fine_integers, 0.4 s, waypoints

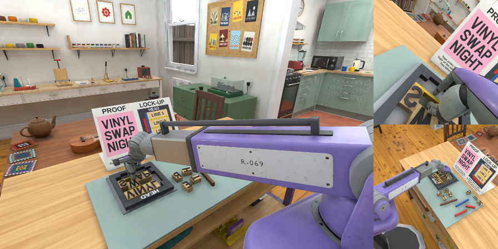R 665 308 34, -2 -1 -100, 99 16 -2, 2, tips 16 35 122, 15 69 123, 6 35 79, -8 30 69, -18 32 60. Base. Camera -33 394 550, 83 -41 -38, -43 -90 1
66496,30826,3370,-20277,-23857,303,161,1571,3547,12248,1507,6874,12298,632,3542,7903,-781,2982,6864,-1769,3171,6038,0,0,0

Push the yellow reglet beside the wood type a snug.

66908,30854,4668,-20278,-23857,302,712,1549,3005,12201,1536,6647,12289,633,3651,8315,-852,3143,7516,-1758,3158,6789,20,-2,0
